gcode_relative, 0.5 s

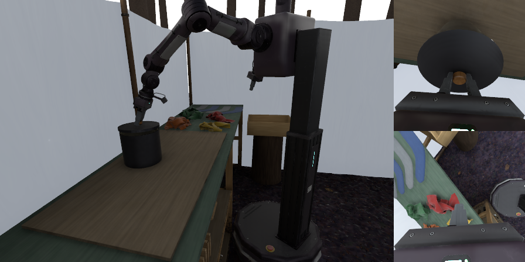R 438 -295 1066, 31 0 -95, -95 -1 -31, 0. L 386 657 1010, 24 29 -93, -68 73 5, 31. Base. Camera -555 1063 1266, 74 -60 -30, -64 -77 -4

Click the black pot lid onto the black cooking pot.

T2 G91 G1 X-3.8 Y3.7 Z-8.1 A0.0 B0.0 C0.0 S14.6
